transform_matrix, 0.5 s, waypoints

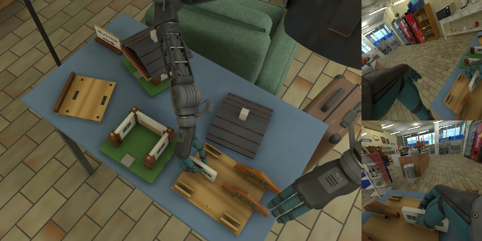R 545 -141 53, 1 64 -76, 100 -1 0, 13, tips 15 33 125, 21 61 126, 4 61 125, -13 60 122. L 577 103 307, 3 -8 -100, -90 44 -6, 96, tips 15 12 123, 21 -106 124, 4 -106 125, -13 -107 122. Base. Camera 878 12 960, -41 -28 -87, -58 82 1
right matrix: 0.009 1.000 0.011 0.545 0.765 -0.014 0.644 -0.141 0.644 0.003 -0.765 0.053; gripper: 0.013; thumb: 0.015 0.033 0.125; index: 0.021 0.061 0.126; middle: 0.004 0.061 0.125; ring: -0.013 0.060 0.122
left matrix: -0.442 -0.897 0.027 0.577 -0.895 0.438 -0.081 0.103 0.061 -0.060 -0.996 0.307; gripper: 0.096; thumb: 0.015 0.012 0.123; index: 0.021 -0.106 0.124; middle: 0.004 -0.106 0.125; ring: -0.013 -0.107 0.122
base: 0.000 0.000 0.000

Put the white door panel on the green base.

right matrix: 0.012 1.000 0.007 0.545 0.768 -0.014 0.641 -0.141 0.641 -0.002 -0.768 0.048; gripper: 0.000; thumb: 0.015 0.041 0.123; index: 0.021 0.054 0.124; middle: 0.004 0.057 0.126; ring: -0.012 0.054 0.121
